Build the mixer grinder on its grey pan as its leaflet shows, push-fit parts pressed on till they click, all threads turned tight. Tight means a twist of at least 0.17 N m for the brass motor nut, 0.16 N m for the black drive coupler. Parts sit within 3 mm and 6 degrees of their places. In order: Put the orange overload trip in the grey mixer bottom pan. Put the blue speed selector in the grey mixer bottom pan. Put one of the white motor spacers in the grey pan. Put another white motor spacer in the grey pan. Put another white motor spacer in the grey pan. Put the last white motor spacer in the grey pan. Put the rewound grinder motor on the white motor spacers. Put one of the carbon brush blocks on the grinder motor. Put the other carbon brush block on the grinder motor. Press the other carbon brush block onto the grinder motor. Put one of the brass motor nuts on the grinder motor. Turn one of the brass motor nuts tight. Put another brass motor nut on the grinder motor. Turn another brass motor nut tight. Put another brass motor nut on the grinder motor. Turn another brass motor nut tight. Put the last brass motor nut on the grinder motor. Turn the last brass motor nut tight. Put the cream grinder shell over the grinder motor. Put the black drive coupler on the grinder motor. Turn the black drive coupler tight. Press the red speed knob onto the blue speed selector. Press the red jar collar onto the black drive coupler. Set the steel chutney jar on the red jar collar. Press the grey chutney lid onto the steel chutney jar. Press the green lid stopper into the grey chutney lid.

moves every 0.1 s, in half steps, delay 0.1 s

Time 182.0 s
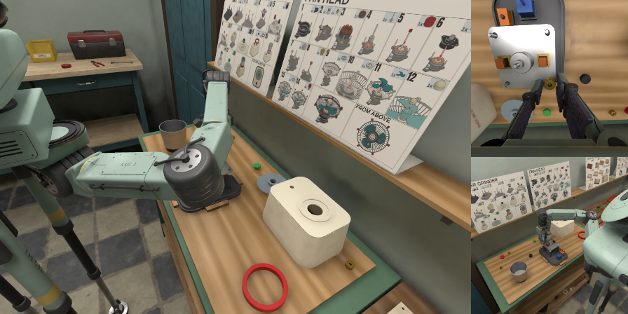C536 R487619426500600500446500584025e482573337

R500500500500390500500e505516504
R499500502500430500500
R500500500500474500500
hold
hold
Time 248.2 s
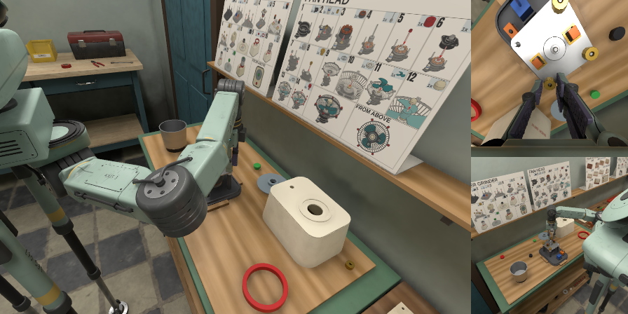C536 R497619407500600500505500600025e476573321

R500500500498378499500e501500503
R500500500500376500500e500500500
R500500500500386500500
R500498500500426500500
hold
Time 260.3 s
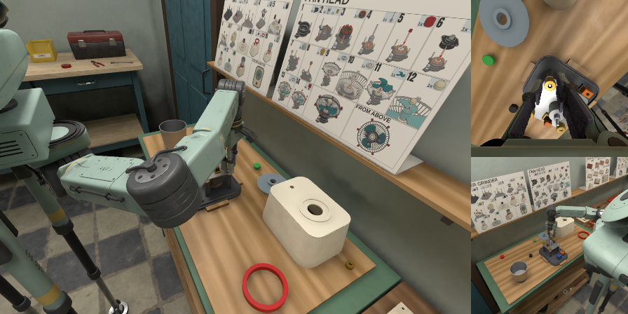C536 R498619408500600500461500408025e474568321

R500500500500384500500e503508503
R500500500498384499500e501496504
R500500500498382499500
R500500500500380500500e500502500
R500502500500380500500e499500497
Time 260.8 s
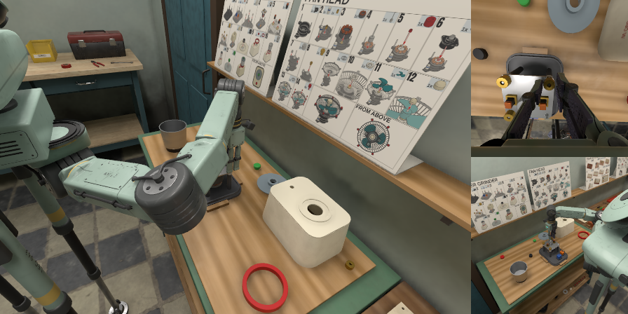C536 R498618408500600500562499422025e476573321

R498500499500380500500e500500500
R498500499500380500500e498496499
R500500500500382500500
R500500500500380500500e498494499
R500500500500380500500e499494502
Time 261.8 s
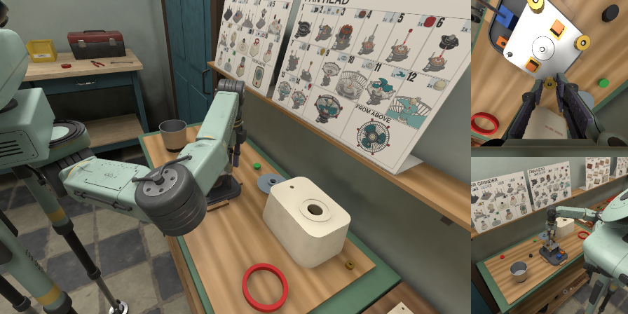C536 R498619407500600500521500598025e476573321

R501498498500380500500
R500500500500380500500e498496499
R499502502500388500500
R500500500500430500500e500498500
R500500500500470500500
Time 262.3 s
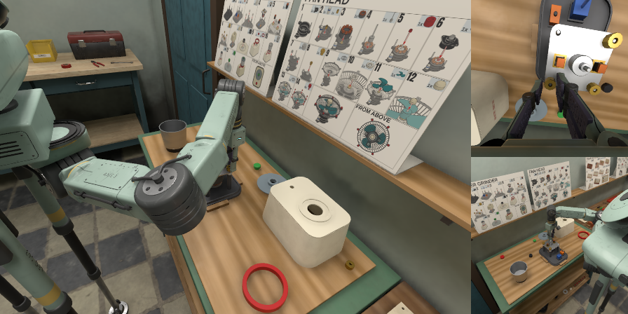C536 R498619407500600500433500574025e475572321

hold
hold
R499500502500502500487
hold
R500500500
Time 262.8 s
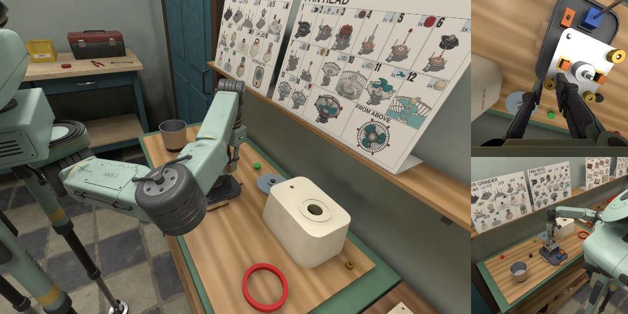C536 R497619408500600500424500565021e475572321

hold
hold
hold
R500500500500508500500
R500500500500546500500
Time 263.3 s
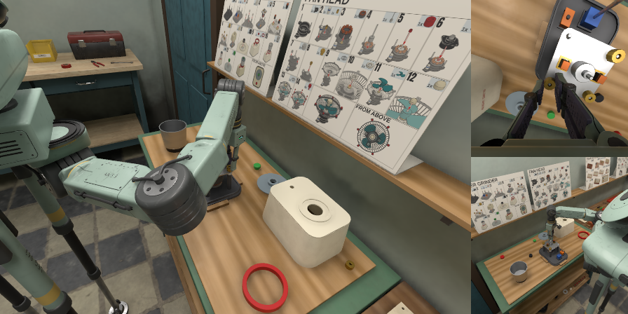C536 R497619407500600500425500566019e475572321

R500500500500588500500
R500500500500610500500
R500500500500612500500
R500500500500616500500
R500500500500614500500
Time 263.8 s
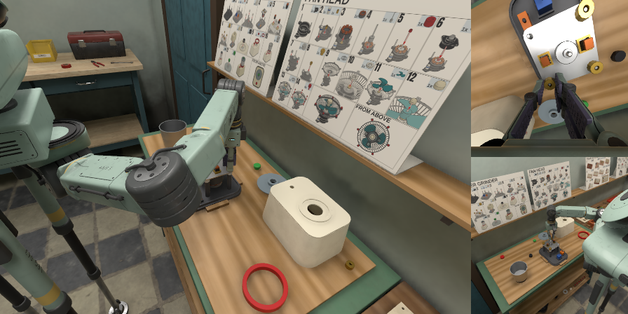C536 R497619407500600500497500600019e473566321

R500500500500616500500e496490501
R502500501500614500500
R502500501500614500500e502504501
R502500501501614498500e500500500
R502500501501616498500e504512499
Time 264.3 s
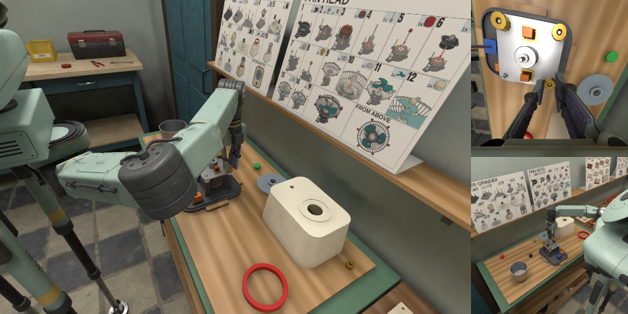C536 R497619407500600500585500553019e472562321

R502500501501616498500
R502500501500614500500e500500500
R502500501500614500500e501502498
R502500501501614498500e498498499
R502500501501616498500e500502500
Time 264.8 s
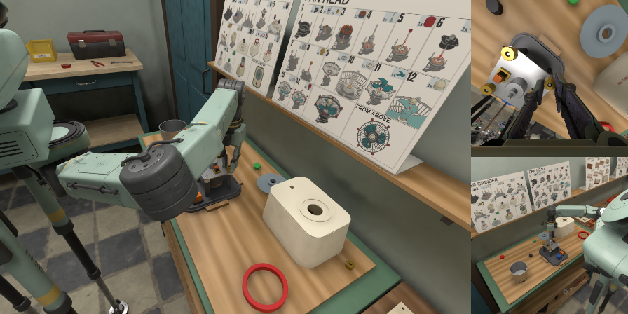C536 R497619407500600500588500453019e472563321

R502500501500614500500
R503500499500616500500e502502501
R503500499500614500500e500500500
R503500499500616500500e504510499
R503500499498614499500e500498500
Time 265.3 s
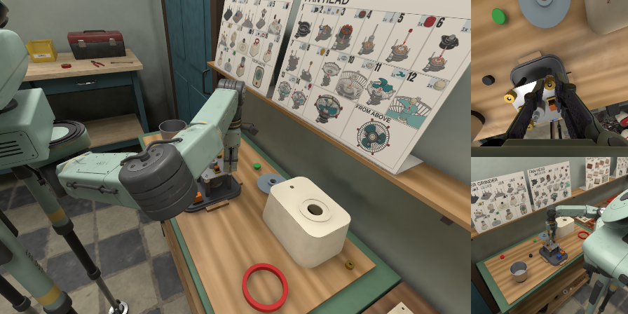C536 R498619407500600500495500400020e472563321

R500500500500618500500e500500500
R500500500500614500500e499498502
R500500500500610500500
R501500498500572500500
hold
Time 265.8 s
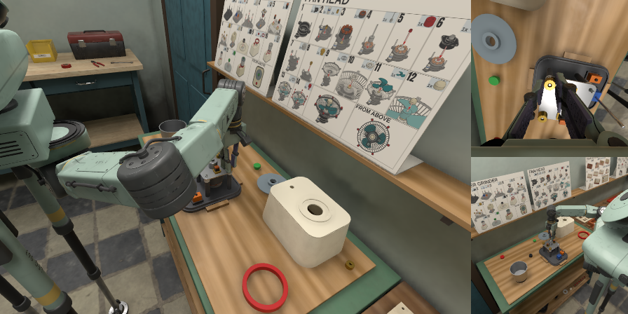C536 R497619407500600500419500441020e471561321

hold
hold
R500500500500502500512
hold
hold
hold
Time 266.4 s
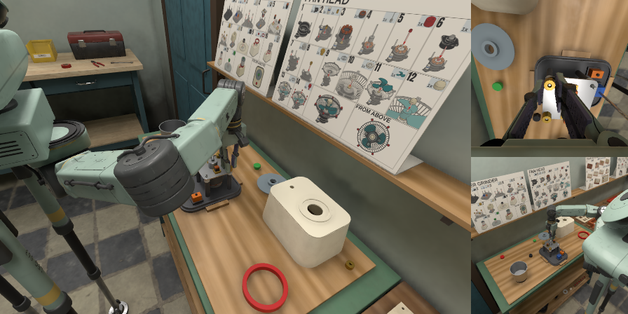C536 R497619407500600500416500445019e471560321

hold
hold
hold
hold
R500492500
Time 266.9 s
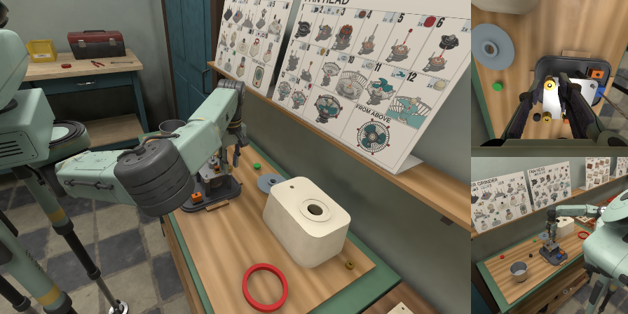C536 R497619407500600500416500445032e471560321

R500476500e503504503
R510468487500494500500e502514492
R528472463501484498500e493518477
R546480439501476496500
R559484420504468495500
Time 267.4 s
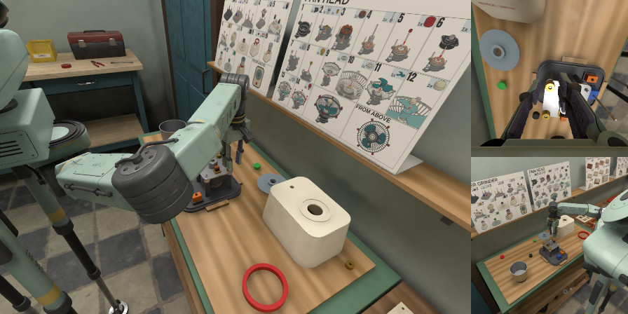C536 R501613402501600501421501439032e470562319

R568488410504464495500
R575490402502462492500
R575492400502458492500
R576494398501456490500
R578496397501456490500
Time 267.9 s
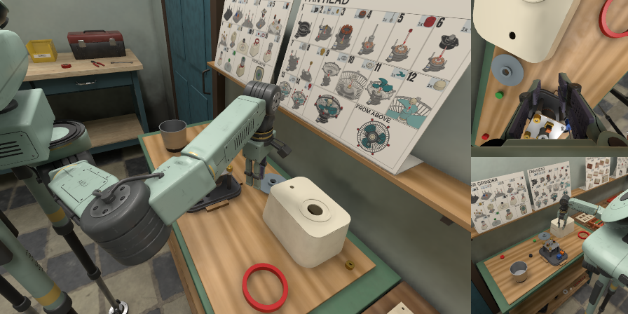C536 R520610378505600505446507416032e463569306

R578496397501456490500
R578498399499456489500
R580500397500454487500
R583504402498454487500
R582510406498454487500
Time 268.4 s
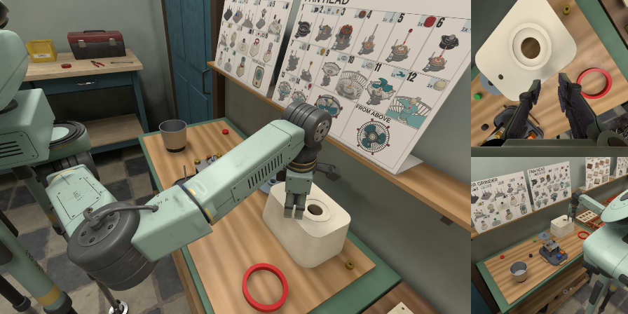C536 R543609349512599511489512401032e461576301

R584516413495454488500
R580524424495454488500
R579538443495452488500
R576556465493452487500
R572568491491454489500
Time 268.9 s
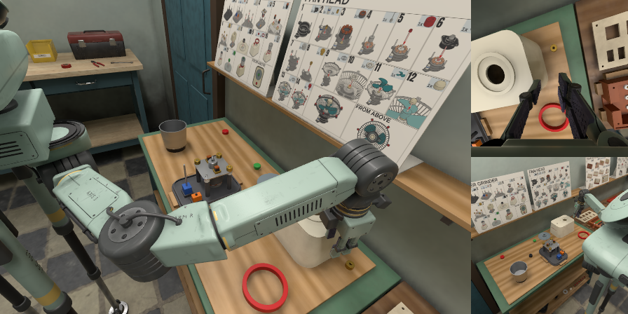C536 R562616332515598514528510404032e466580306

R568574511490454491500
R564574524492458493500
R556570528492464493500
R538552525494476494500
R521530515
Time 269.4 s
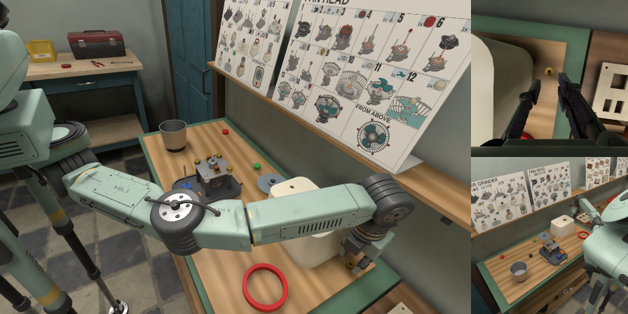C536 R577634335515598514561502421032e478587321

R506510506
R501502503499500497500
hold
hold
hold
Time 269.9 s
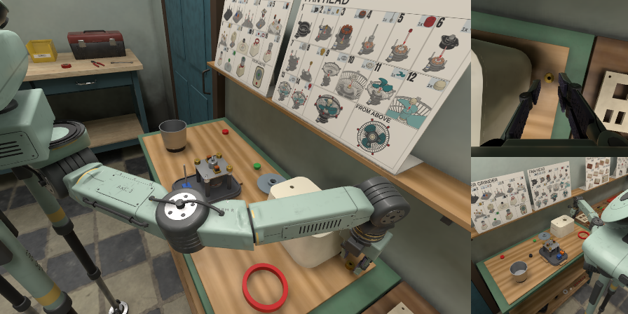C536 R579637336516598513563500422032e479589323

R503514503
R506530506
R508538509
R506532506499500502500
R503518503
R501506503500500500500
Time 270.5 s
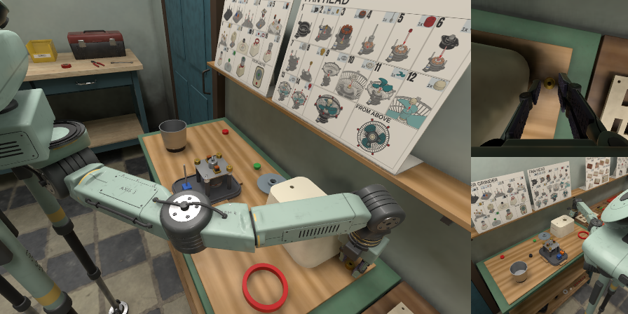C536 R580643337516598513563500422032e480592326

hold
hold
R500500500500500500480
hold
hold
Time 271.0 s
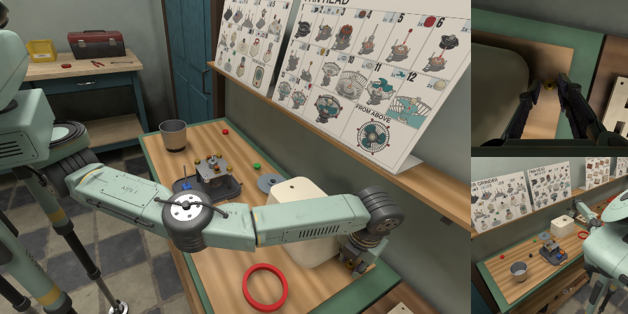C536 R580644338516598513563500422032e481592326

hold
hold
hold
R500498500
R497484497
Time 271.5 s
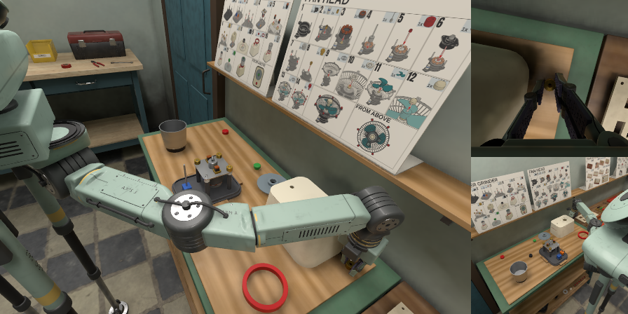C536 R580644338516598513563500422019e481592326

R492468493500496500500
R476442488494478498500
R462422486490458499500
R448406484486440498500
R439404487485428500500
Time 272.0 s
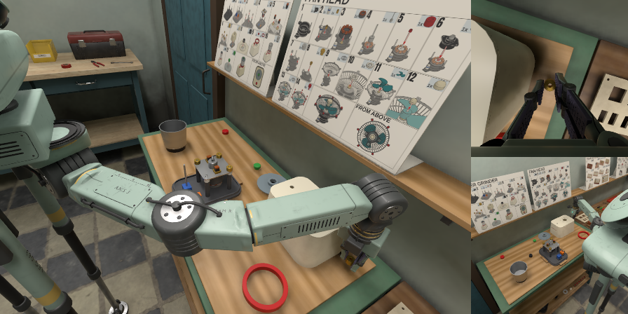C536 R576633335515598511574496433019e477587320

R428406496483418501500
R421418513482414503500
R412438533484412505500
R406458552485412508500
R399476567487410508500e465472470
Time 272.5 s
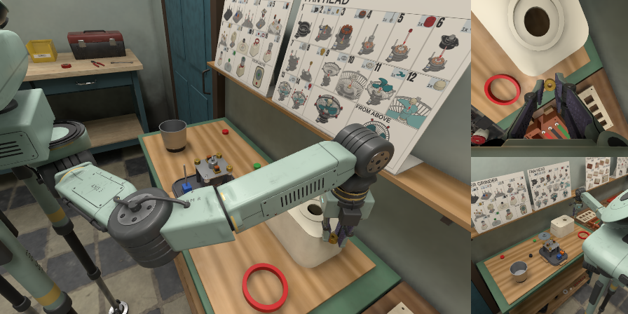C536 R557611337510599505600490499019e468576309

R397486575489410509500e465460477
R393494580490408512500e471460485
R397498581493410515500e485480493
R398502585495408515500e494484500
R397504587495408515500e497474510
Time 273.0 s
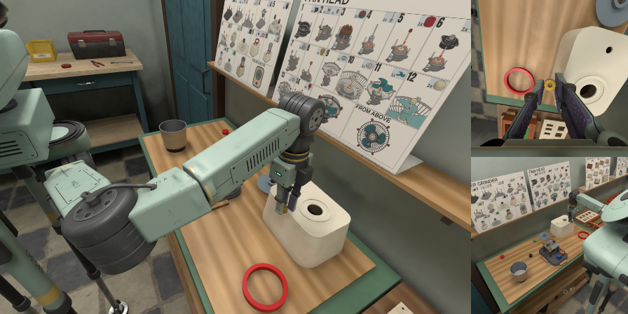C536 R527608357500600498563502578019e459567303

R397504587497412516500e506480514
R399506588499414516500e519500519
R399508590501414517500e530510526
R400510586501418517500e523488532
R402508585503422518500e525482539
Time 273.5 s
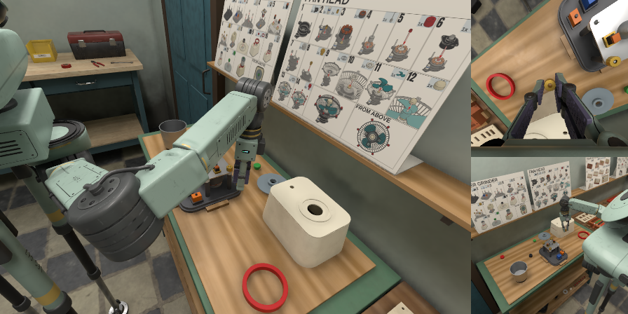C536 R501610379492599491489508599019e463564308

R408508580505430518500e533498542
R422510570505440516500e537514541
R437512556504452514500
R460512534503470509500
R485510514
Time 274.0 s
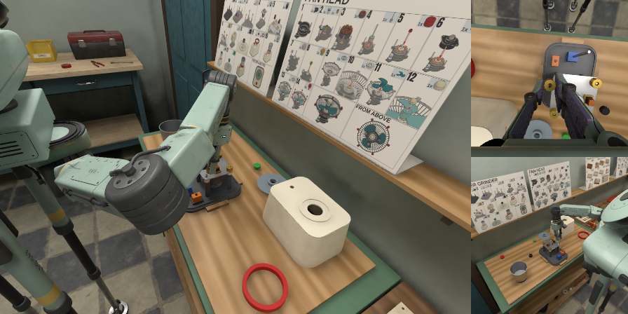C536 R480612397485598487438501579019e471565317

R499508504
R502504501500500500500
R500502500
hold
hold
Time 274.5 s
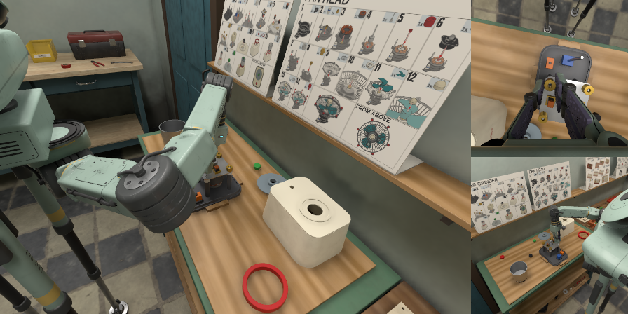C536 R479614397484598487437500577019e471566318

hold
R502504501
R504510501
R502514501
R500516500
R500518500
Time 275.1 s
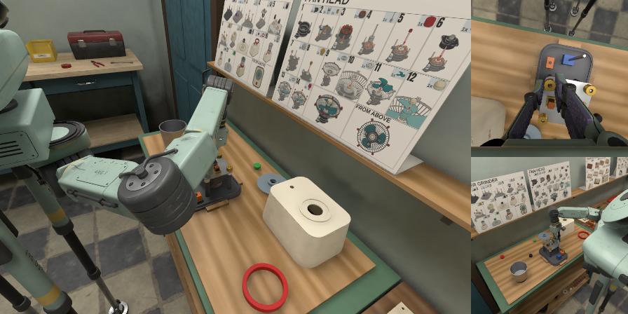C536 R480616397484598487437500577019e472567318

R500520500
R499514502
hold
hold
R500502500500500500510
R500502500500500500508
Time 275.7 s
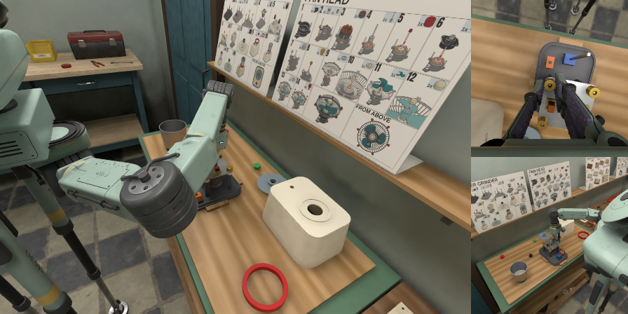C536 R480619398484598487437500577019e472569317

hold
hold
R500494500
R500480500
R500474500505486497500
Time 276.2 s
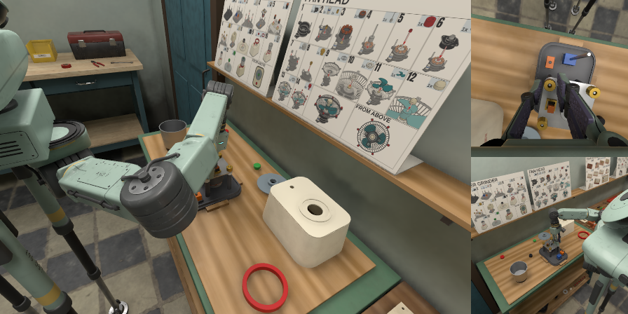C536 R480619398484598487437500577028e472569317

R498482499516460490500
R496494499521442486500e487530467
R497502497522436482500
R498510499517448484500
R500518500507474492500
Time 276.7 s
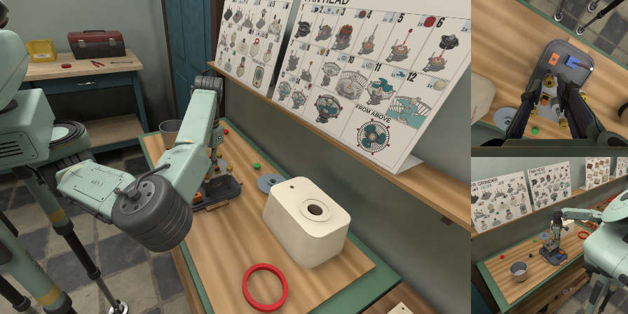C536 R479615397498600498411499545028e469576310

R500518500
R500512500
R500506500
hold
hold
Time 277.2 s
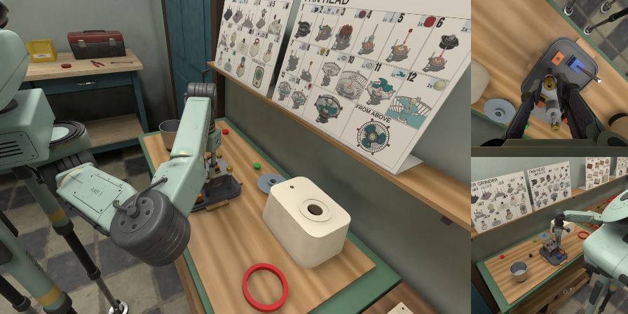C536 R479618397500600500408500539028e469577310

hold
R500500500500500500484
hold
hold
hold
hold
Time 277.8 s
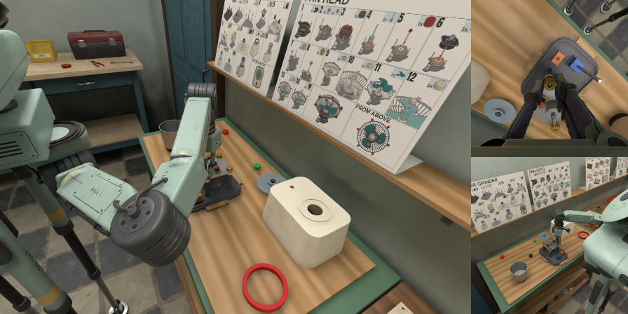C536 R479618397500600500408500539020e469577310

hold
R500500500502528501500
R500500500502574501500
R500500500500608500500e481450494
R500500500500620500500
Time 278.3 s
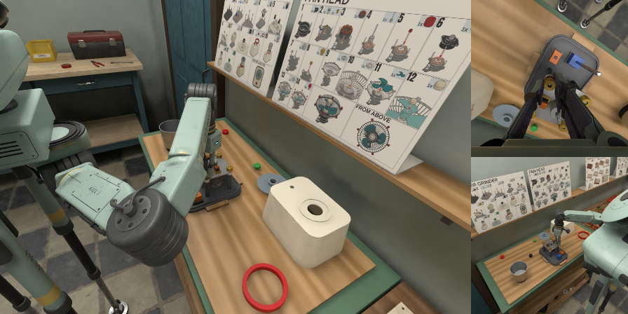C536 R479619397500600500421500561019e468575309

R500500500500624500500
R500500500500624500500
R499500502500622500500e485468500
R499500502500624500500e491480501
R499500502500624500500e500498500
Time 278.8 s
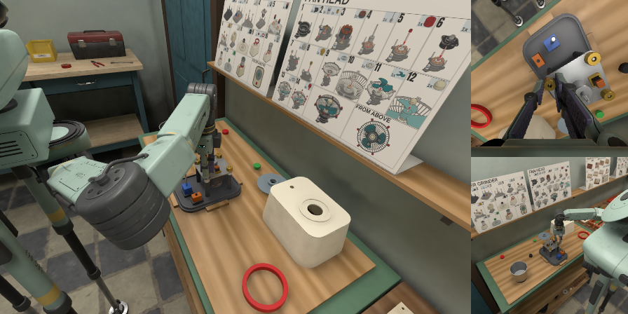C536 R479619397500600500518500598019e463562309

R499500502500624500500e501500498
R499500502500622500500e501500498
R499500502500624500500e504508499
R499500502500622500500e502502501
R501500503502624501500e500502500
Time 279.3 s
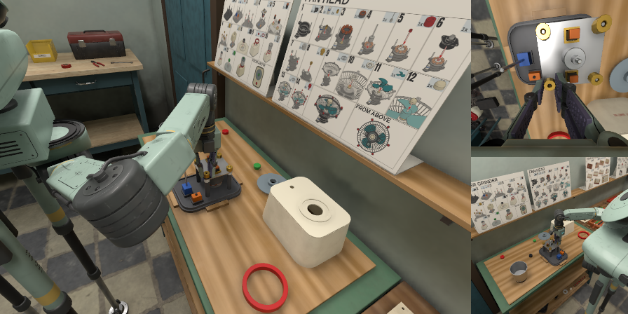C536 R479619397500600499596500528019e463562309

R502500501500624500500e501502498
R502500501500624500500e498498499
R502500501500624500500e500502500
R502500501501622498500e496494499
R502500501500624500500e500500500
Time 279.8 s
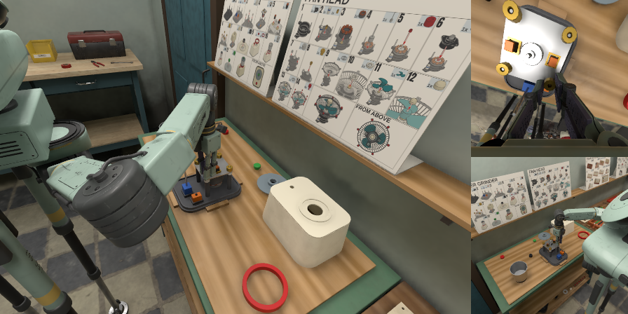C536 R479619397500600500567500426019e463562309

R502500501500622500500e500498500
R500500500500624500500e500500500
R500500500500624500500e504510499
R500500500500624500500e501502503
R500500500500624500500e500500500
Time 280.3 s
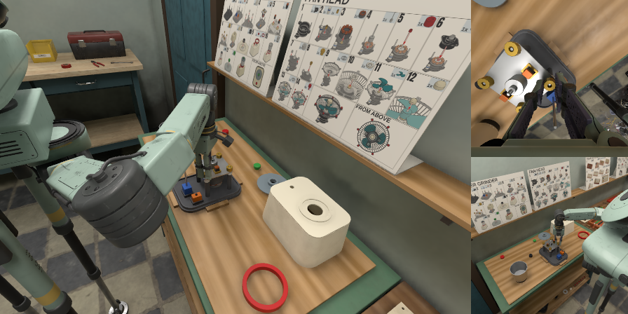C536 R479619397500600500463500407019e463562308

R500500500500598500500
R500500500500548500500e497494501
hold
hold
hold
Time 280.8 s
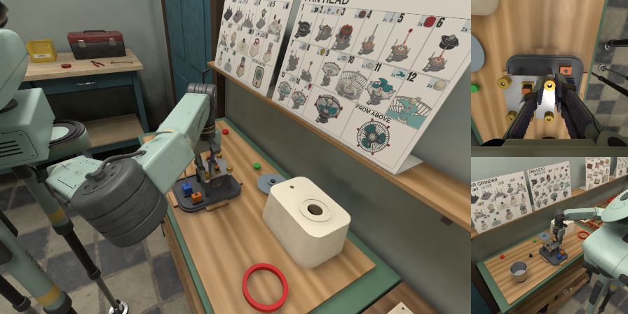C536 R479619397500600500413500450019e462561308

R500500500500500500510
R500500500500500500505
hold
hold
R500500500500474500500
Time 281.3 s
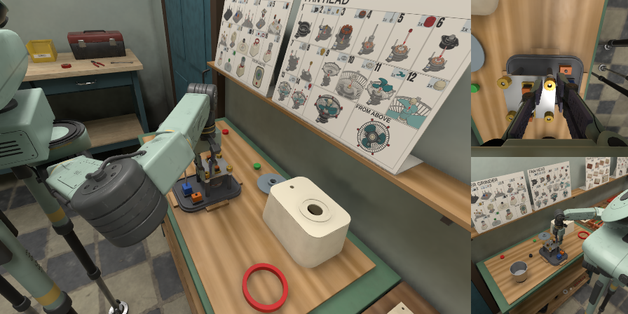C536 R479619397500600500413500450024e462561308

R500500500500426500500
R500500500500390500500
R500500500500380500500e525556506
R500500500498378499500e519538506
R500500500500376500500e509518505
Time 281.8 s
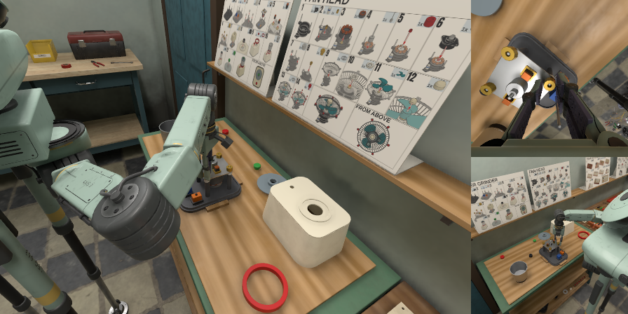C536 R479619397500600500474500404025e466570309

R498500499500374500500e500500500
R498500499500378500500e502504501
R500500500500376500500e498494499
R500500500500376500500e502506501
R500500500500376500500e499498497
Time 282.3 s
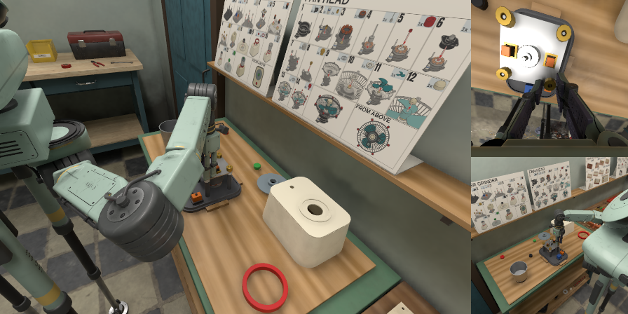C536 R479619397500600500575500434024e467572309

R500500500500376500500e501504498
R500500500500378500500e498494499
R500500500500374500500e503508499
R501500498500374500500e499498497
R500500500500378500500e499498497
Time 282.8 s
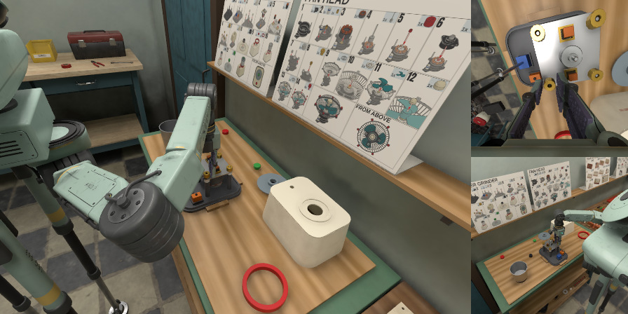C536 R479619397500600500592500539025e467572309

R500500500500376500500e498496499
R500500500500376500500e496494499
R501500498500378500500e500502500
R501498498500376500500e500500500
R500500500500378500500e502506501
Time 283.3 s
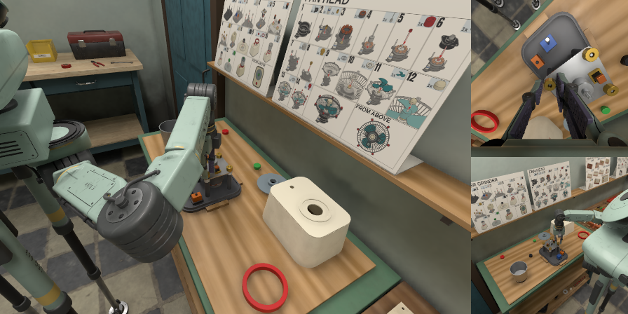C536 R479618397500600500505500600025e467572309

R502500501500378500500e498496499
R501500503500376500500e504506501
R499500502500376500500
R499502502500404500500
R500500500500452500500
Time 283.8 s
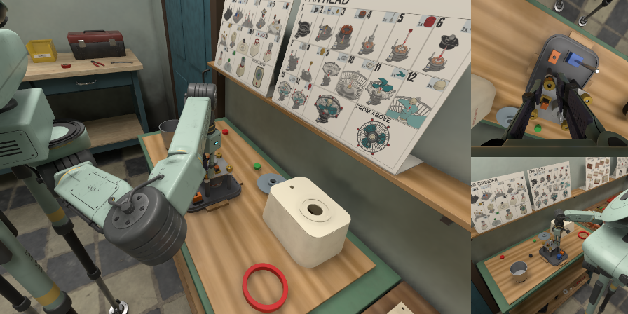C536 R479619397500600500414500550025e468575309

hold
R500500500
hold
hold
R500500500500500500490
hold
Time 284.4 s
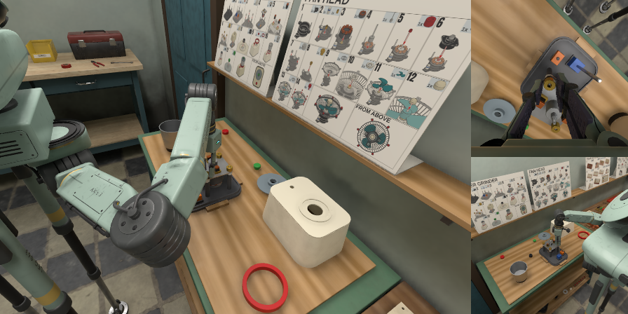C536 R479619397500600500408500540025e469578310

hold
hold
hold
R500500500500500500493
R500500500500508500504
